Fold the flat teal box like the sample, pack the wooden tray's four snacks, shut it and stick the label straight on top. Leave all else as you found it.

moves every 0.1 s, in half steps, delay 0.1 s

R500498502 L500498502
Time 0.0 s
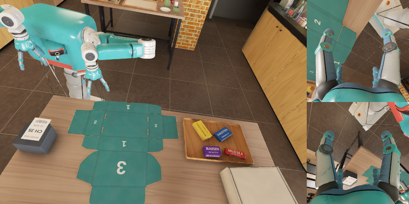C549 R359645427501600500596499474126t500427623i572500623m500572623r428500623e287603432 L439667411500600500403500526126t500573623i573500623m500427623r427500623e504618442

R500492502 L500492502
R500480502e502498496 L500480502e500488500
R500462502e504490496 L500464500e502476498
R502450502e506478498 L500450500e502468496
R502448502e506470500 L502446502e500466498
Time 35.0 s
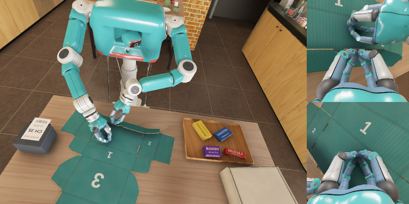C549 R464692345551576460426563526003t500490623i510500623m500506622r491500623e406639430 L470684367460582460430444456005t500509623i507500622m500491622r491500623e558630416

Rr498500500 Li505500503
Rm500526508 Li506500503m500499502
hold
Rm500527508 Li507500504m500498503
Rm500528508
Rr501500500
Rm500529508 Li508500504m500497503
L500512494500500498500
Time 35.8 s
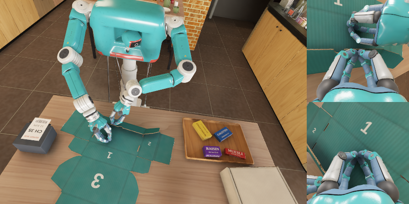C549 R464692345551576459426563525003t500490623i510500623m500507622r489500623e406639430 L470684366459582461430444455003t500509623i507500622m500493622r491500623e557630416

R500520504m500530508r501500500 L504492514496500492500i509500504m500496503
R500516504m500531508 L511476540494500486500i509500504
R500514506 L519472564494500484500
R500510506m500531508 L521480578498500484500m500501499
R498510506m500531508 L519492576502500486500i503500501m500502498e516486500
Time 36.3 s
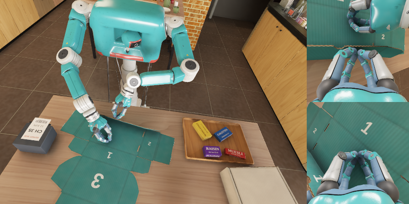C549 R465692345551576460427563526006t500490623i510500623m500509623r490500623e405639430 L473679378468585457424450457006t500509623i514500626m500489625r491500623e561627416

R492492508t500493500i507500500m500537505r494500500 L529490558510502482500t500506500i507500500m500496498r494500500
R478454512t500490500i510500500m500541503r490500500 L556470517522504474500t500511500i510500499m500489499r489500500
R464424519502496504500t500495500i506500500m500533502r494500500 L578452481532506470500t500506500i501500498m500494500r494500500
R460412531500488512500t500490500i511500500m500522497r489500500e428460495 L589454465534506473500t500510500i506500498m500489500r489500500
R465422549500476522500t500495500i506500500m500488497r494500500e436452495 L595466463532504478500t500504500i501500498m500495500r495500500
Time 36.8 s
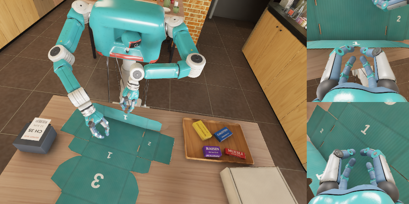C549 R459678348549579463423560524051t500482623i517500623m500546627r482500623e392634429 L490672381487596476415477453021t500517623i520500624m500483623r483500623e567615415

R465444567503462534500t500490500i511500501m500484497r489500500 L599478460528502482500t500511500i509500499m500489500r489500500
R463462579505452544500t500492500i509500500m500484497r491500500 L595484459526500488500t500504500i503500500m500495500r495500500
R461472587505448548500i507500500m500492498 L587492461522500490500t500508500i508500500m500491500r491500500
R461480589507446548500 L579498463514500492500
R459490589511446546500 L571502465508500496500
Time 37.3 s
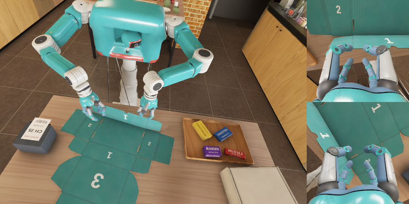C549 R449669367530593480405529492046t500471623i528500623m500531623r471500623e382624429 L513669371499600498413498451040t500527623i526500623m500473623r474500623e572611416

R459502587515446542500 L566506469m500498500r498500500
R461510585519446540500e490476500 L560508471
R465514571518456532500 L550506475
R481506538510476516500 L526502488
hold
